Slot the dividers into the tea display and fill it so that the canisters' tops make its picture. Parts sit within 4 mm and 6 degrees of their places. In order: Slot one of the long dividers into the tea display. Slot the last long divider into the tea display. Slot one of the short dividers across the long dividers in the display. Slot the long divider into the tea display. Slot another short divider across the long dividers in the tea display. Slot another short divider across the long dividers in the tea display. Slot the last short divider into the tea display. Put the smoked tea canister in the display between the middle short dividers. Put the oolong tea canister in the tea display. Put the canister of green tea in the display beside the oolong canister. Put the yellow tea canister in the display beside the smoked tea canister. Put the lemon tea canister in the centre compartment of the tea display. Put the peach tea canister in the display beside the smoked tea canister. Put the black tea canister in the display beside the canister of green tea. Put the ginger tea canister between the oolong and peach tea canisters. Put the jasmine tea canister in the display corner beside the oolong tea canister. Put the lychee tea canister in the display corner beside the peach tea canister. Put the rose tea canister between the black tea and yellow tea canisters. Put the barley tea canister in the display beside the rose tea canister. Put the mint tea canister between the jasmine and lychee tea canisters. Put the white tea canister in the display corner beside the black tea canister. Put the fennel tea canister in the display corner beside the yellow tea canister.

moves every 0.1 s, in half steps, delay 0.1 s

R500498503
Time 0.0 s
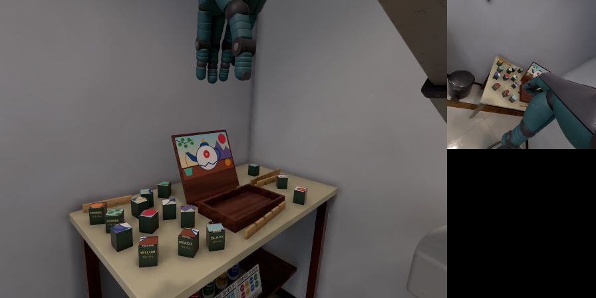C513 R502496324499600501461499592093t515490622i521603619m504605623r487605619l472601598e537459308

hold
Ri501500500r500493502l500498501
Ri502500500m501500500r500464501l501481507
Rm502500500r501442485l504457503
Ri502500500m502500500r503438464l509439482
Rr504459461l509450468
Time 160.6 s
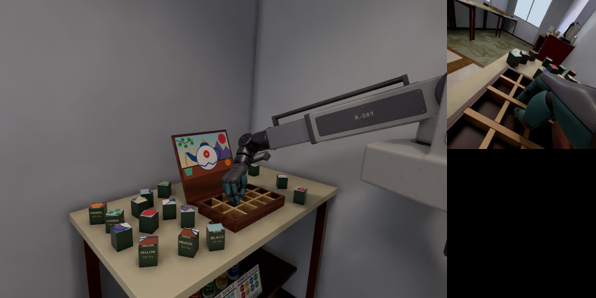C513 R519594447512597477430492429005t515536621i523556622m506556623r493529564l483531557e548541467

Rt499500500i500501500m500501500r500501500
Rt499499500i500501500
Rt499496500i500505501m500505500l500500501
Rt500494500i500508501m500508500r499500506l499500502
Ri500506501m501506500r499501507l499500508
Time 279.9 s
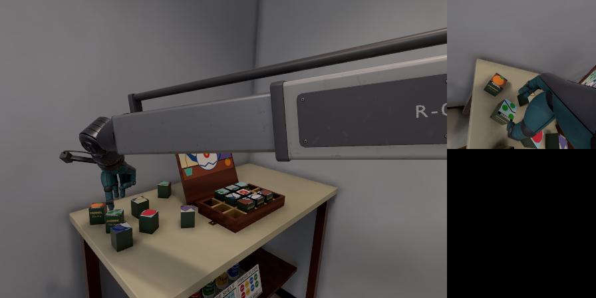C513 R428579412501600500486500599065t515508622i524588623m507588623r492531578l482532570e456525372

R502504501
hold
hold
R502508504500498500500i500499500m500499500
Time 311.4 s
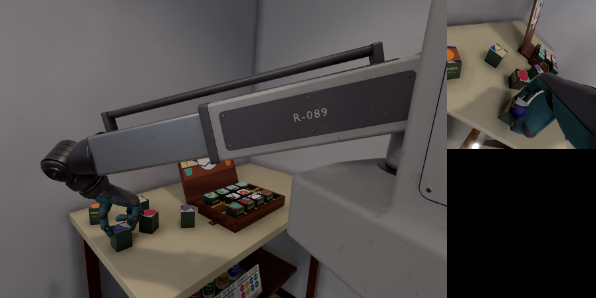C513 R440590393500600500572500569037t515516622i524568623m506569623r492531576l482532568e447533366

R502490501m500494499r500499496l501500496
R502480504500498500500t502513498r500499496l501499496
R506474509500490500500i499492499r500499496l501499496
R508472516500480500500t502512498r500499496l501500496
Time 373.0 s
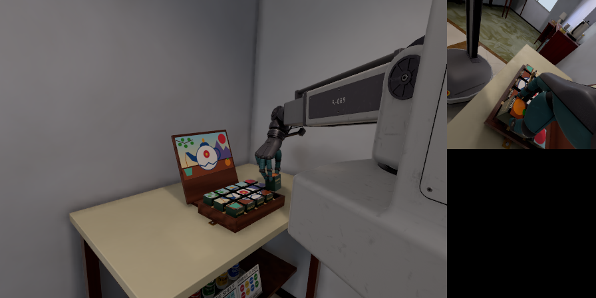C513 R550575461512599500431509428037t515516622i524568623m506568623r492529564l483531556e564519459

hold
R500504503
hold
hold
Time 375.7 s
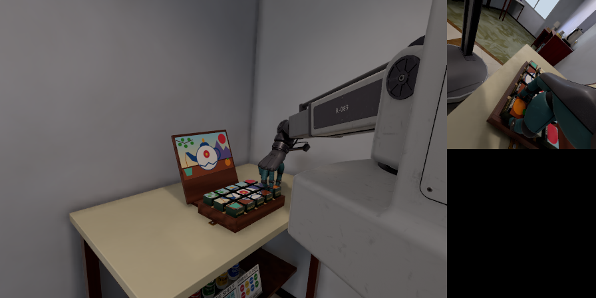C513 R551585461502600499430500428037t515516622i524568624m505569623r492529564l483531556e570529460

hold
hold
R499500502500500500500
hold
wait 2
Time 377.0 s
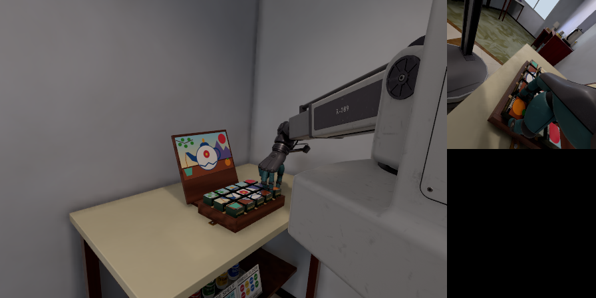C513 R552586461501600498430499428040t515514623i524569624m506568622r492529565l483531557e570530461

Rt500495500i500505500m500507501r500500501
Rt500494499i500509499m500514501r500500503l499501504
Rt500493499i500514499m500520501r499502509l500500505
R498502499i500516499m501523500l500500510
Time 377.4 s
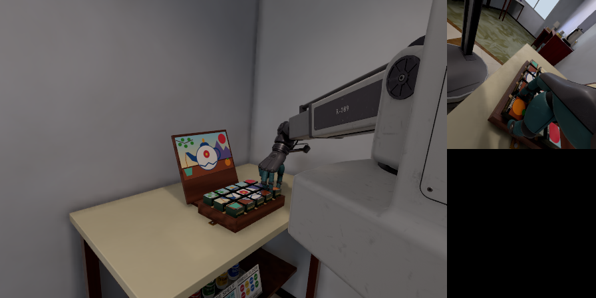C513 R552586461501600498430500428046t515510623i524572623m506570622r492529566l483531557e570530461

Rt500499500i500516499m501524500r499502508l500501507
Rt500501500i500516499m501524500r500501505l500501508
R494506495t500503500i500515499m501524501r500501503
R492504494t500503500i500515499m502524501r500501502l500500504
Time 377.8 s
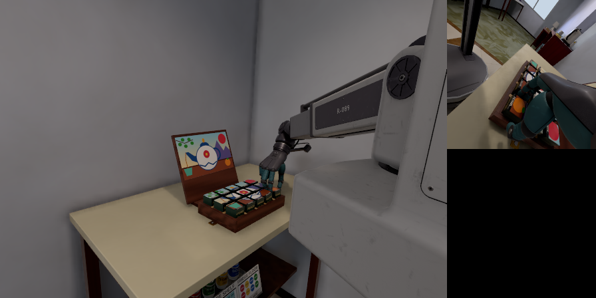C513 R553586462501600498430499429057t515507622i523580623m506578620r491531576l482532567e571530461

R490502493i500515498m502524501
R490500493i500515498m502525501
R492492491i500516497m502526500
R490480490m502526500
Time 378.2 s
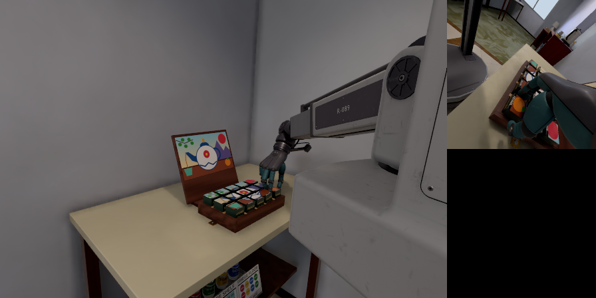C513 R553585462501600498430499429056t515510622i523582623m506581621r491532578l482532570e571529461

R493460492501504498500i501516497m502526499
R500440500500512500500i501515498
R510422510500524500500i501503500m500512499
R519408522502532501500i500491502m499486501
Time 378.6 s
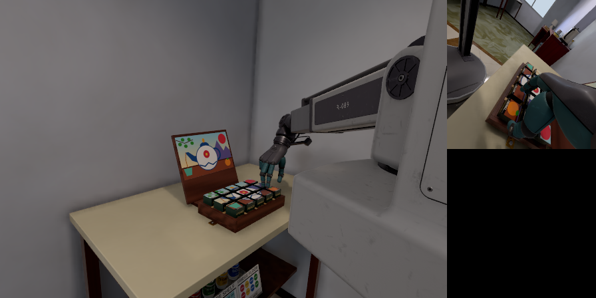C513 R552578462501600499427500431075t515510622i524597621m508604622r491532578l482532570e571523460

R522404524502534501500i500488502m498480501
R520410523502532501500m499483501
R518424519500528500500
R514440515500522500500
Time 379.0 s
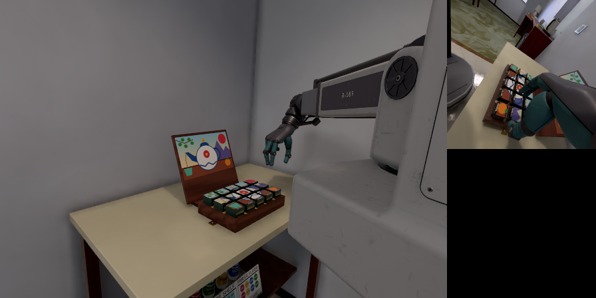C513 R556559466500600500414500450063t515510622i524587623m507588623r491532578l482532570e579507459

R509462512500516500500
R505488506
R502502504
hold
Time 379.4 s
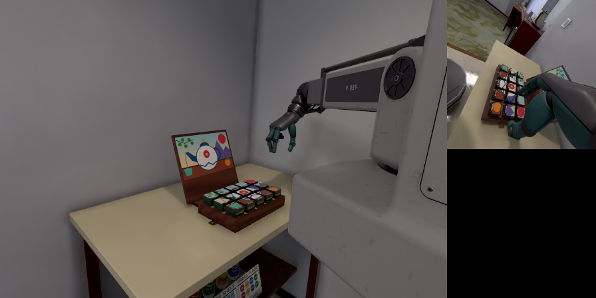C513 R558550468500600500408500461060t515510622i524586623m507585623r491532578l482532570e582499458

hold
hold
hold
hold
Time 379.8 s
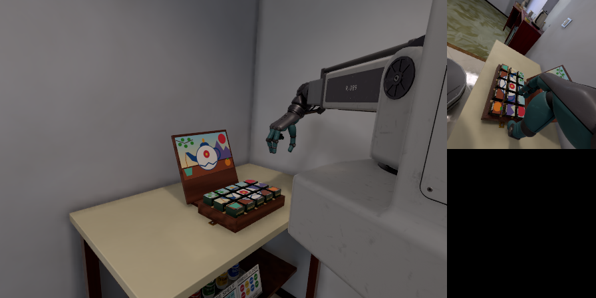C513 R558550468500600500408500460060t515510622i524586623m507585623r491532578l482532570e582500458

hold
hold
hold
hold
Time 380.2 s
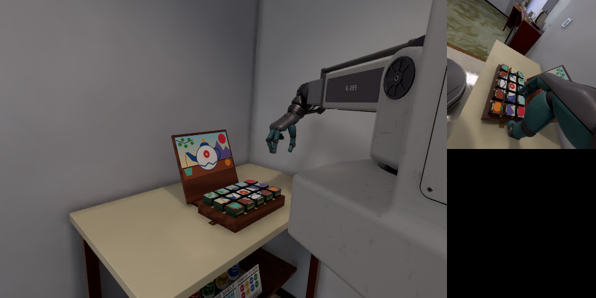C513 R558550468500600500408500460060t515510622i524586623m507585623r491532578l482532570e582500458

done
